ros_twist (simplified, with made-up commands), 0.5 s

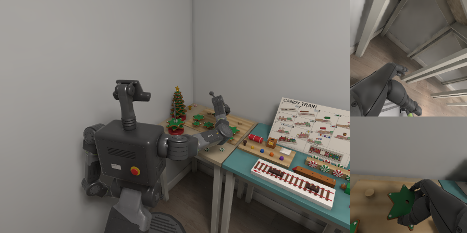R 737 -336 930, 29 29 -91, 71 -71 0, 50, tips 15 2 125, 15 92 126, 6 43 65, -10 40 58, -21 40 52. L 181 0 494, -18 -96 -22, -94 10 33, 96, tips 15 12 123, 21 -106 124, 4 -106 125, -13 -107 122, -28 -104 102. Base. Camera -620 -468 1670, 82 31 -49, 32 -95 -6

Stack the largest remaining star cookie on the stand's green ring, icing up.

right_twist: {linear: {x: -0.073, y: 0.103, z: 0.154}, angular: {x: 0.00, y: 0.01, z: 0.70}}
right_gripper: {position: 0.036}
right_thumb: {thumb_x: 0.000, thumb_y: 0.000, thumb_z: 0.000}
right_index: {index_x: 0.000, index_y: 0.000, index_z: 0.000}
right_middle: {middle_x: 0.000, middle_y: 0.002, middle_z: -0.004}
right_ring: {ring_x: 0.000, ring_y: 0.004, ring_z: -0.004}
right_little: {little_x: -0.001, little_y: 0.002, little_z: -0.001}
left_twist: {linear: {x: 0.000, y: 0.000, z: 0.000}, angular: {x: 0.00, y: 0.00, z: 0.00}}
left_gripper: {position: 0.096}
left_thumb: {thumb_x: 0.000, thumb_y: 0.000, thumb_z: 0.000}
left_index: {index_x: 0.000, index_y: 0.000, index_z: 0.000}
left_middle: {middle_x: 0.000, middle_y: 0.000, middle_z: 0.000}
left_ring: {ring_x: 0.000, ring_y: 0.000, ring_z: 0.000}
left_little: {little_x: 0.000, little_y: 0.000, little_z: 0.000}
cmd_vel: {linear: {x: 0.000, y: 0.000}, angular: {z: 0.000}}
